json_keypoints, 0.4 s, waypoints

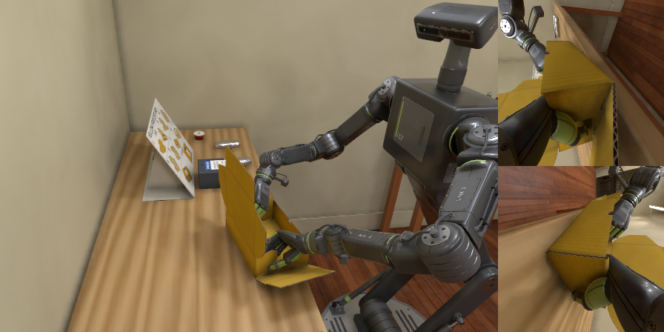R 560 -103 826, 69 9 -72, -17 98 -4, 14, tips 15 32 125, 21 62 124, 3 60 125, -12 62 121, -27 60 109. L 518 117 825, 76 13 -64, -17 99 -1, 0, tips 16 -32 124, 21 -50 125, 4 -46 125, -12 -47 121, -28 -51 109. Base. Camera 714 904 1565, -14 -87 -47, -99 15 2
{"right": {"points": [477.3, -114.1, 912.4, 563.2, -120.0, 827.1, 557.4, -86.5, 825.7], "thumb": [15.4, 32.2, 124.8], "index": [20.8, 62.1, 124.3], "middle": [3.4, 60.3, 125.5], "ring": [-12.0, 61.9, 121.0], "little": [-27.4, 59.9, 109.1]}, "left": {"points": [426.3, 101.7, 901.1, 515.9, 126.7, 824.6, 519.3, 106.7, 824.7], "thumb": [15.7, -32.5, 123.8], "index": [20.7, -49.6, 124.7], "middle": [4.4, -46.1, 124.9], "ring": [-12.5, -46.6, 121.5], "little": [-27.7, -50.7, 108.7]}, "base": [0.0, 0.0, 0.000]}

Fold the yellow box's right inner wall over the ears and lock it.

{"right": {"points": [475.3, -119.1, 914.2, 564.8, -138.1, 830.0, 552.6, -74.0, 827.9], "thumb": [15.4, 13.0, 123.9], "index": [20.8, 73.4, 125.3], "middle": [3.4, 74.6, 125.5], "ring": [-12.0, 74.2, 121.0], "little": [-28.4, 76.2, 109.1]}, "left": {"points": [425.4, 102.0, 894.4, 516.5, 126.9, 819.6, 519.8, 107.1, 819.7], "thumb": [15.9, -36.5, 122.6], "index": [20.4, -47.9, 124.3], "middle": [4.6, -44.8, 124.1], "ring": [-12.7, -47.2, 122.0], "little": [-27.9, -50.7, 108.7]}}
